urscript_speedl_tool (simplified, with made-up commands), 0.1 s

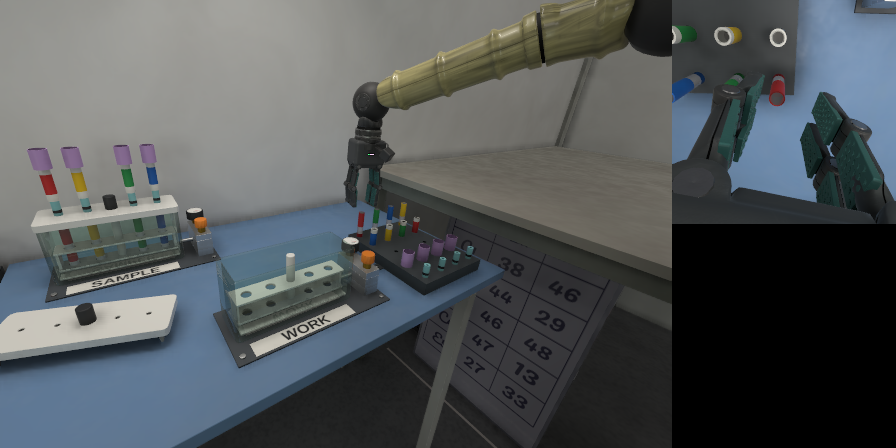R 82 249 751, 0 100 0, -94 0 -34, 45. Camera 1244, 2 40 92, 100 -6 0

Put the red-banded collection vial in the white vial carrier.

speedl(in_tool([-0.008, -0.011, 0.072, -0.01, 0.08, -0.34]), a=5)
rq_move(152)
